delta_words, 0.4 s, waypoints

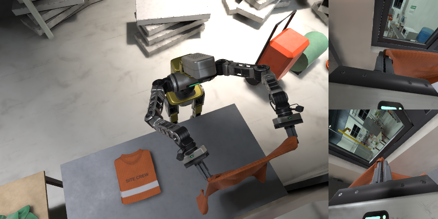R 149 948 159, 51 25 -82, -75 59 -29, 4. L 556 949 309, 20 25 -95, -98 0 -21, 3. Base. Camera 2430, -3 89 45, 100 4 0

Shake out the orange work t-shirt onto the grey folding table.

R left 9 down 123 away 19 tipaway 5 tipleft 3 close 4 L left 7 down 122 away 20 tipaway 6 tipleft 1 close 3 B500500500
